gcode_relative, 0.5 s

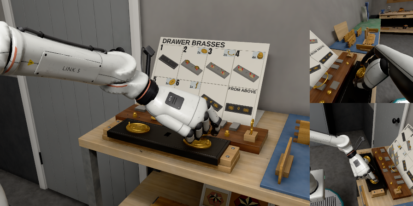R 562 -168 89, 61 0 -79, 0 -100 0, 46, tips 22 21 176, 22 112 178, 9 64 89, -14 60 80, -31 59 72. Base. Camera -158 -458 471, 80 47 -37, 50 -87 -3

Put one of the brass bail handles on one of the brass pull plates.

G91 G1 X-7.2 Y0.7 Z-8.1 A0.0 B0.0 C0.0 S31.1
